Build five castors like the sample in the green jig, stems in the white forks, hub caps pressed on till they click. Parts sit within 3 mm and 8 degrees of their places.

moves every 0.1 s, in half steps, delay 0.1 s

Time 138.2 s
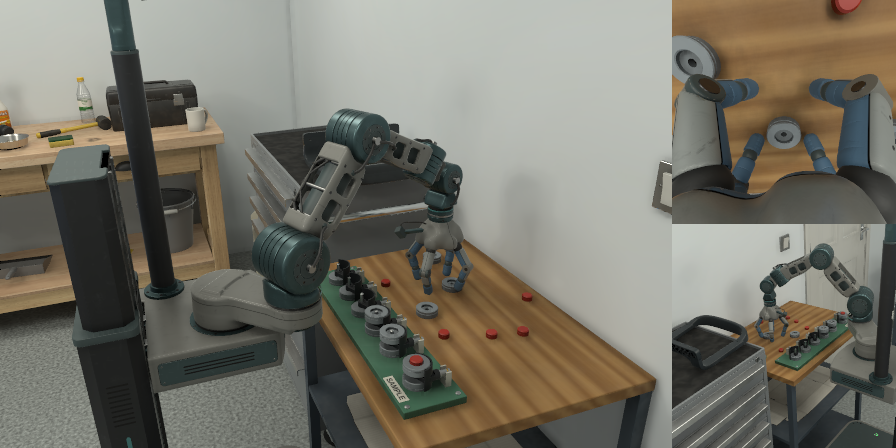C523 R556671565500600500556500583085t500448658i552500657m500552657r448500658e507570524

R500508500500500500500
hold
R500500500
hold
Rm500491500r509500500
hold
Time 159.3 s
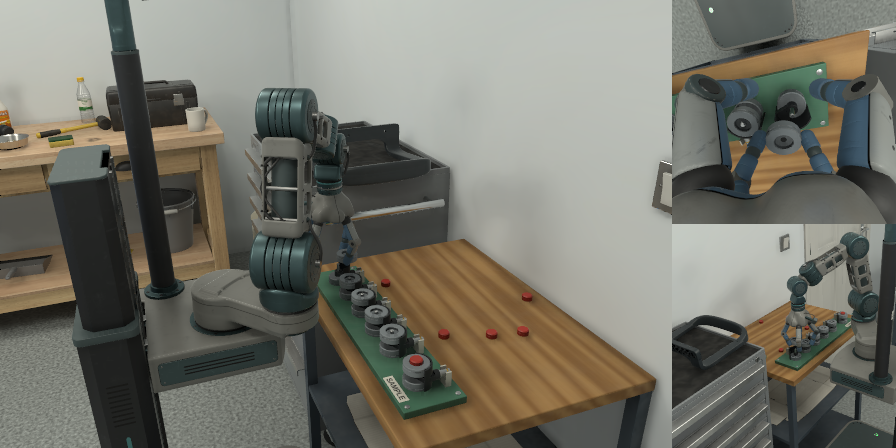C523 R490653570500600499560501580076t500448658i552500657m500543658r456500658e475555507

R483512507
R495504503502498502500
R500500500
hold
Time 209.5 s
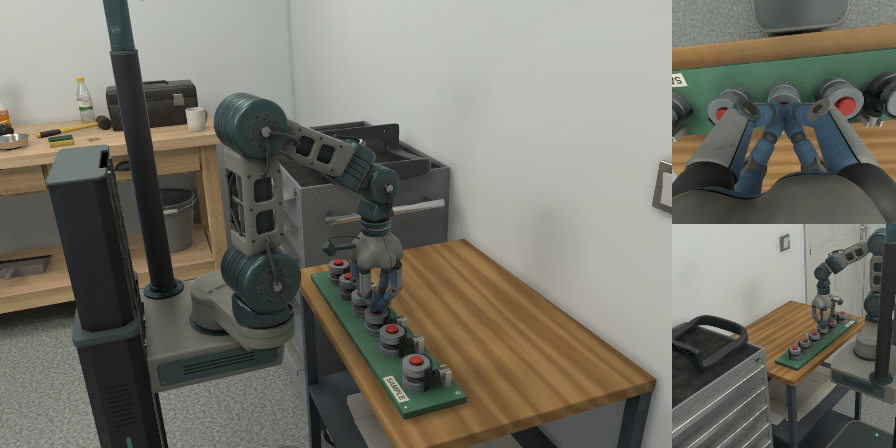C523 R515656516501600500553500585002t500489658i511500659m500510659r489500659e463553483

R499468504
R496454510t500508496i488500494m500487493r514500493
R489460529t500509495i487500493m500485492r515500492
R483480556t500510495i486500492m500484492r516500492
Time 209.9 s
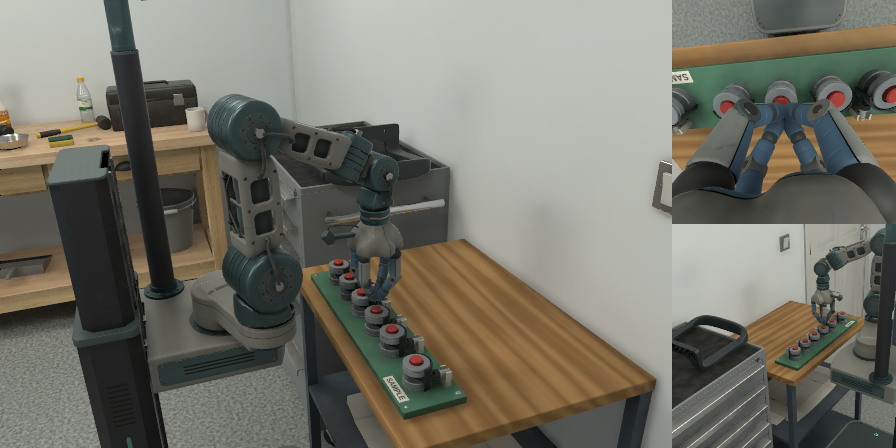C523 R515650517500600500553500585001t500490658i511500659m500510659r490500659e460554481

R476502573t500511495i484500492m500483491r517500491
R473520577t500511494i483500491m500482490r519500490
R478532559t500512494i482500490m500481489r520500489
R489536533t500507497i490500496m500489495r511500495
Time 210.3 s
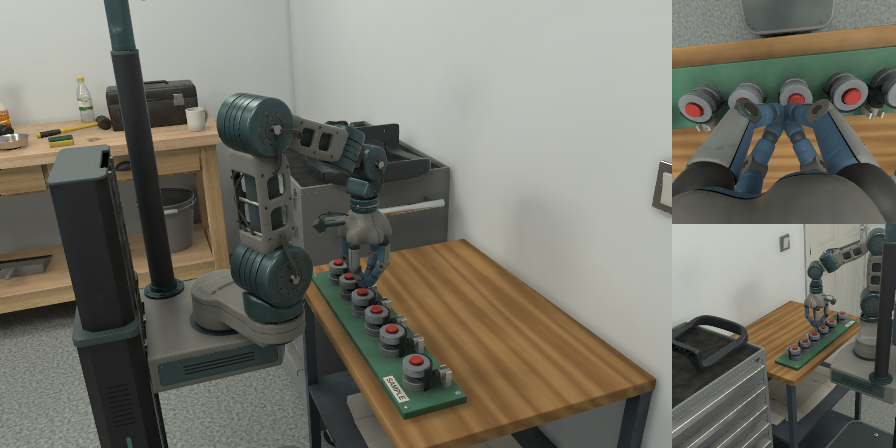C523 R509650532500600500552500585000t500490658i510500659m500510659r490500659e464554484

R496532512t500505498i493500497m500492496r509500496
R500522502t500505497i493500496r509500495
R500516500t500505497r509500495
R500518500t500508496i489500494m500488493r513500493
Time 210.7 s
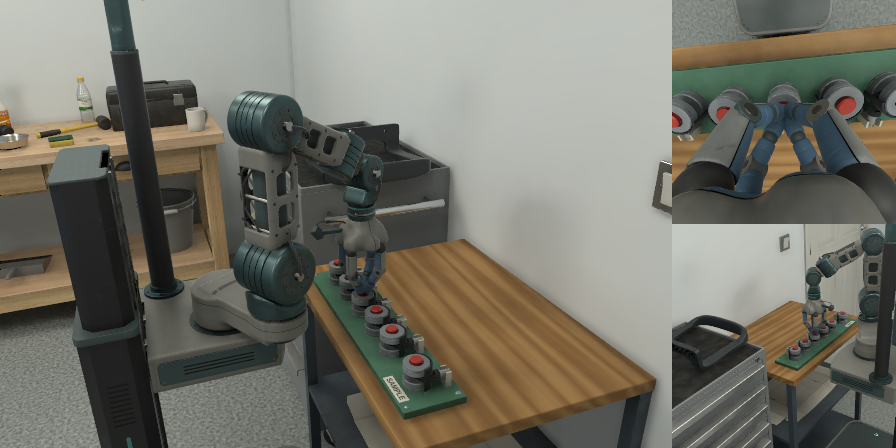C523 R509656535500600500553500585002t500489659i511500659m500510660r489500660e468553488

R500518500
R500518500
Ri488500494m500487494
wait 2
R500498498
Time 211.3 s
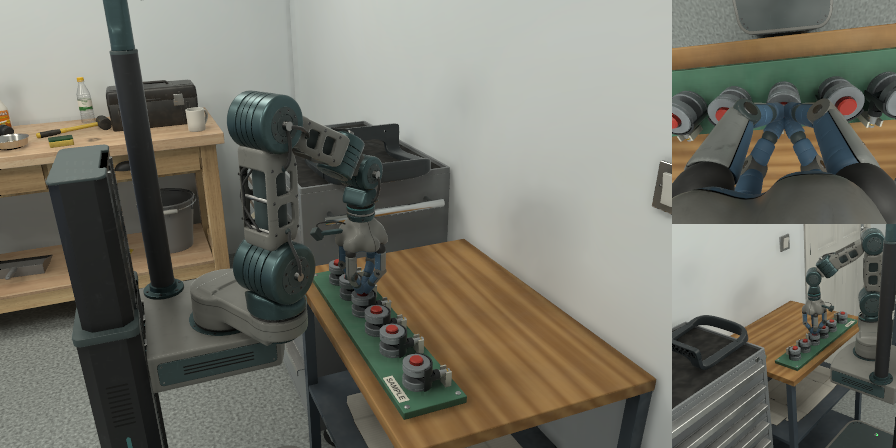C523 R509656535501600500553500585002t500489658i511500659m500510659r489500659e468553488

R500478500
R499460506t500508496
R493454517t500509496i487500494m500486493r515500493
R485470544t500510495i486500493m500485492r516500492
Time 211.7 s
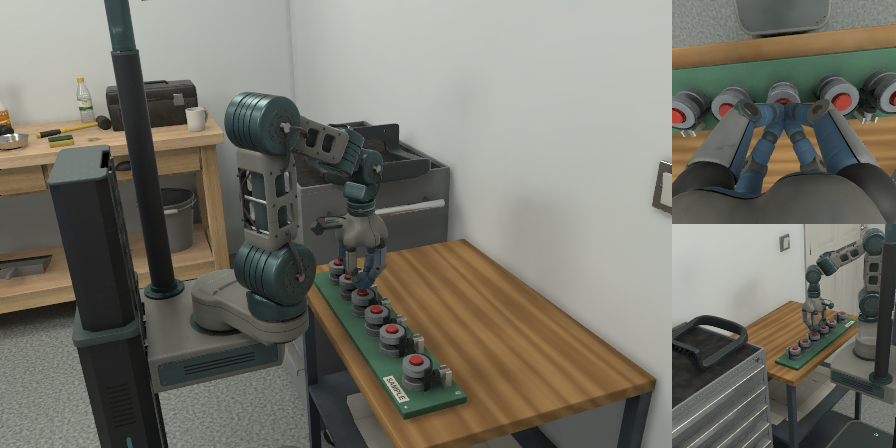C523 R508652535500600500553500585001t500490658i511500659m500510659r489500659e466554486

R477490569i485500492m500483491r517500491
R473512579t500511494i484500491m500482490r518500490
R474526573t500512493i482500490m500481489r519500489
R484534548t500510495i485500492m500484491r516500491
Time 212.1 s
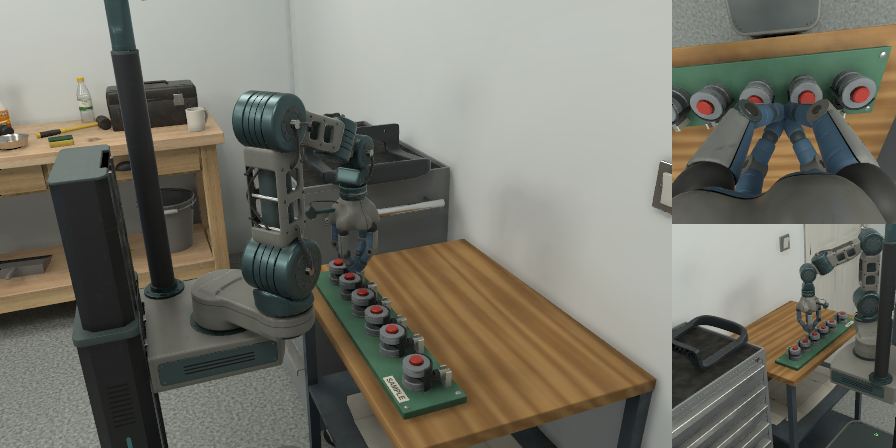C523 R504649548500600500553500585001t500490658i510500659m500510659r490500660e470553491

R493534521t500505497i493500496m500491495r509500495
R497528504m500492495
R500520500t500505497r509500495
R500516500500500500500t500505497
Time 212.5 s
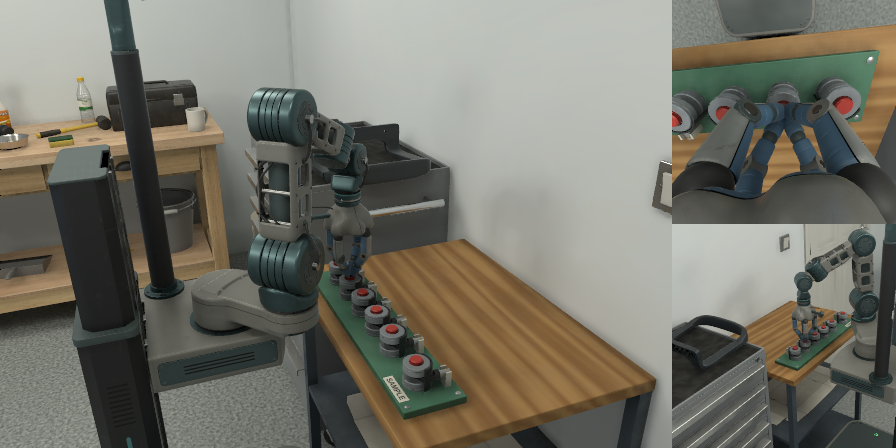C523 R502655554500600500553500585001t500490658i511500659m500510659r489500660e474554498

R500518500t500507497i489500495m500488494r512500494
R500518500r513500494
Rt500508497
Ri489500494
Rm500487494
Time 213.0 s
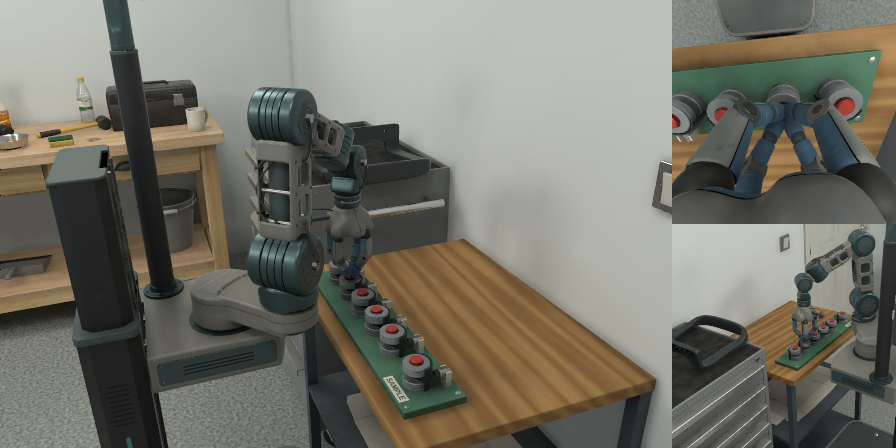C523 R502656554500600500553500585002t500490658i511500659m500510659r489500659e475554499

hold
R500508500
R500490500
R500470502
R497452508t500508496i488500494m500487493r514500493
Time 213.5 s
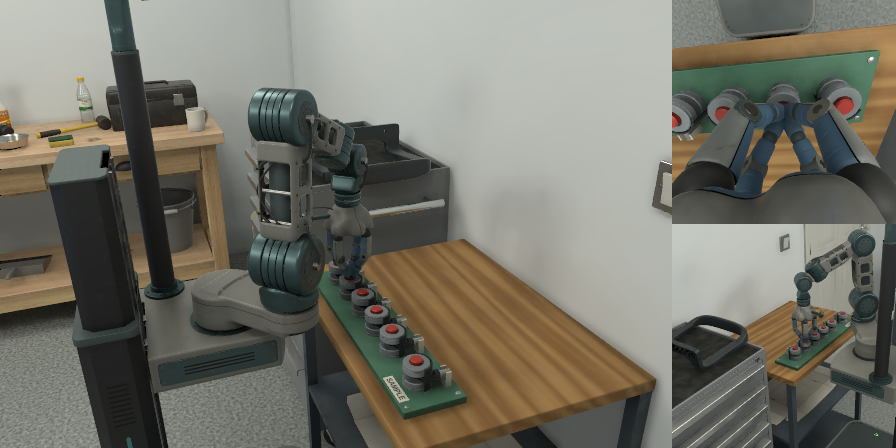C523 R502655554500600500553500585001t500490659i511500659m500510659r489500660e474554498

R491460529t500509495i487500493m500485492r515500492
R482480558t500510494i485500492m500484491r516500491
R476502575t500511495i484500492m500483491r518500491
R474520575t500511494i483500491m500482490r519500490e516510565
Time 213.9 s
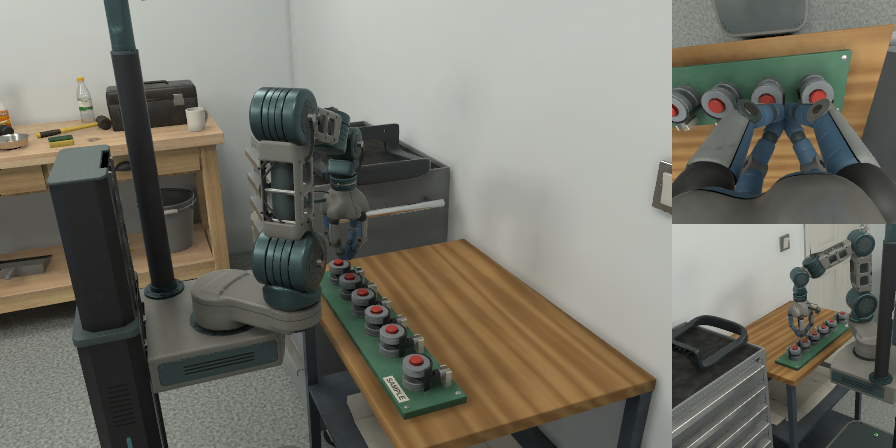C523 R499648563500600500553500585001t500490658i511500659m500510659r490500659e475554499

R480532558t500512494i482500490m500481489r520500489
R489536531t500507497i490500495m500489495r511500494
R496532513t500505497i493500496m500491495r509500495
R500524502t500505497m500492495
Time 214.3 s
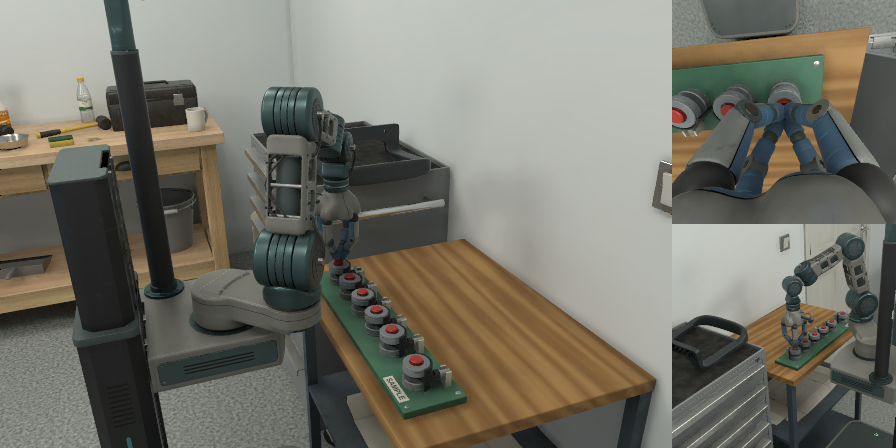C523 R496653573500600499553501585001t500490658i510500659m500510659r490500660e478555511

R500516498t500505497r509500495
R500518500t500507496i489500494m500488493r513500493
R500518500
R500518498
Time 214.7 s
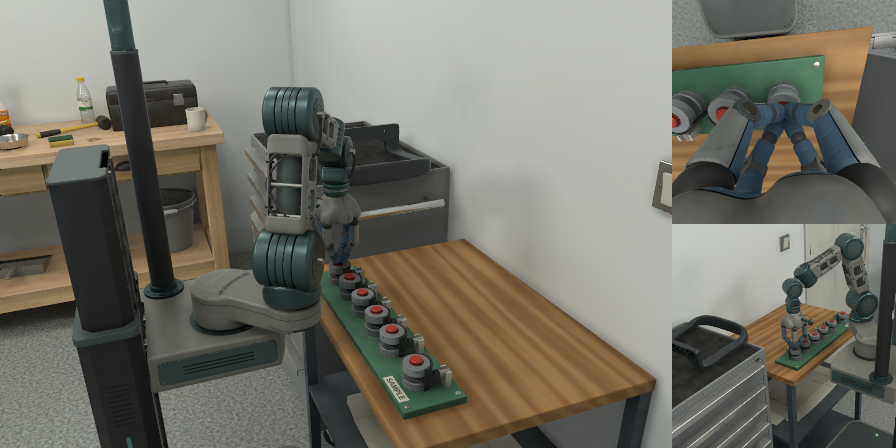C523 R496656573500600500553500585001t500490658i511500659m500510659r489500659e478556513

Rt500508497i489500495m500487494
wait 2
R500500500t500504498i492500495m500491495r510500495
R502478498t500491500i506500498m500505498r495500498
R505452495t500475502i521500499m500522499r479500499
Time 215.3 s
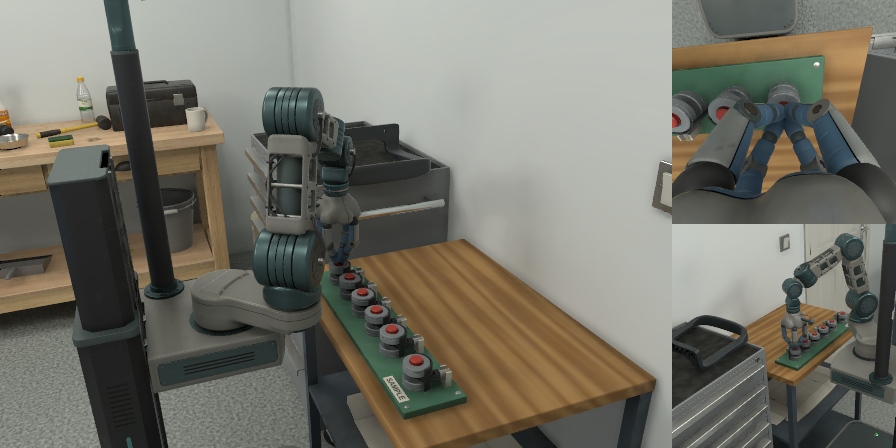C523 R496655573500600500552500585001t500490658i511500659m500510659r489500659e478556512

R510430487t500476500i524500499m500526499r477500499
R518416479t500481499i521500500r478500499
R525410474r488500499
R525418472
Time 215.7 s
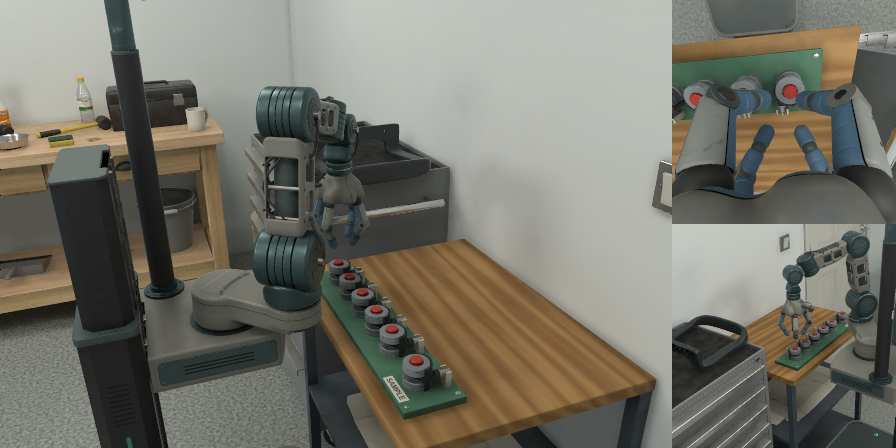C523 R498640570500600500553500585050t500465658i534500658m500534658r467500658e476554505

R520434477
R515454482
R510470487
R508478491
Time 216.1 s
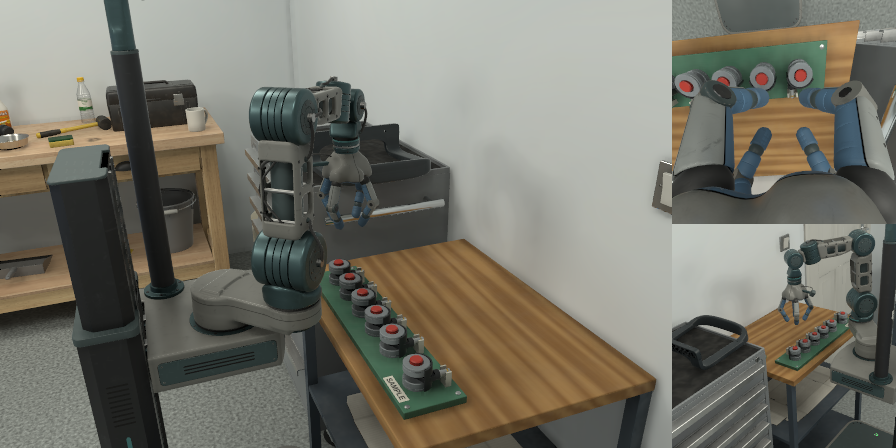C523 R502627565500600500553500585055t500463657i537500658m500537658r463500657e475554499

R508480491
R510486489
R510492491
R505496495
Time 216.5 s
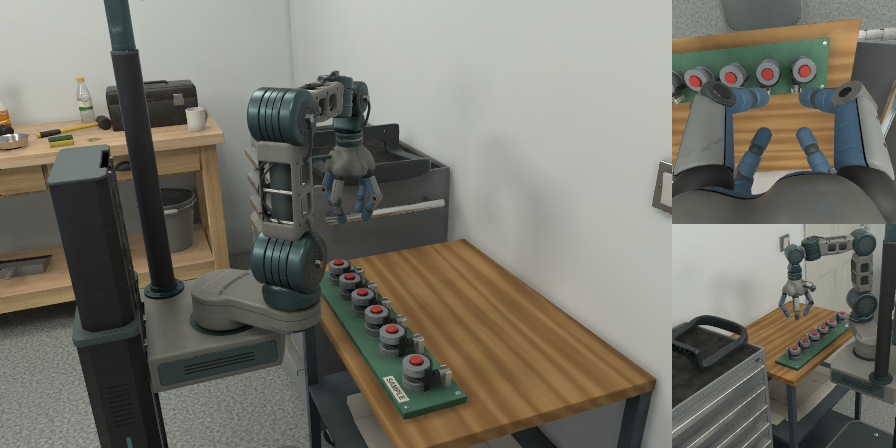C523 R504624563500600500553500585055t500463657i537500658m500537658r463500657e474553498

hold
hold
hold
hold
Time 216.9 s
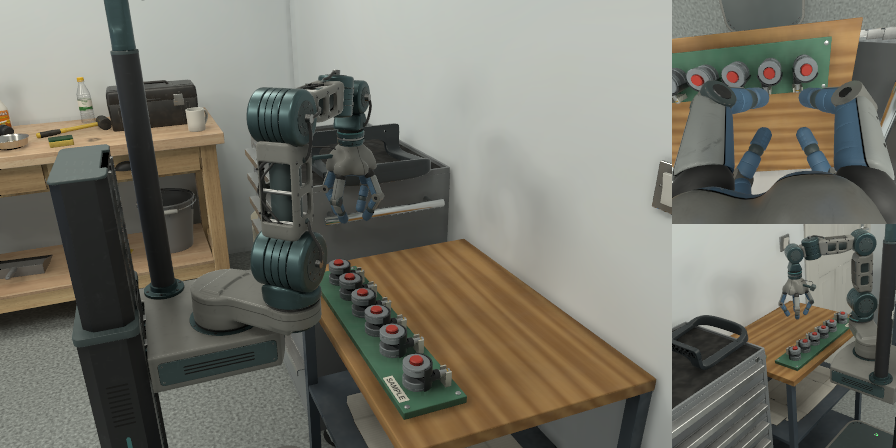C523 R504623563500600500553500585055t500463657i537500658m500537658r463500657e474553497

hold
hold
hold
hold
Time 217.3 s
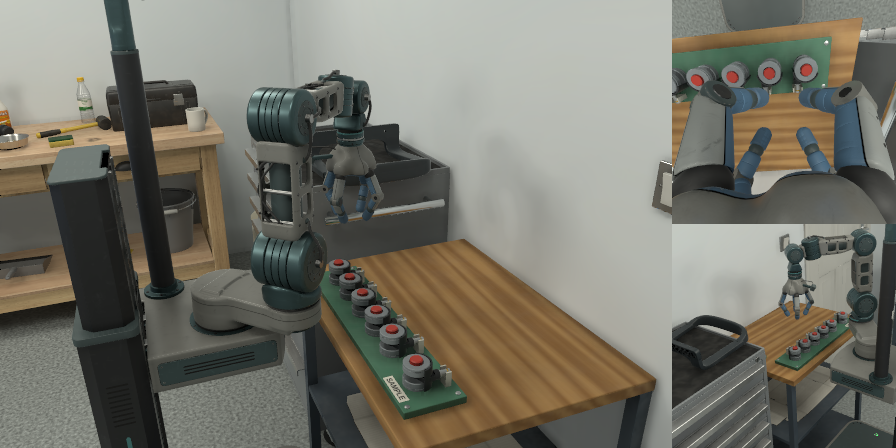C523 R504623563500600500553500585055t500463657i537500658m500537658r463500657e474553498

done
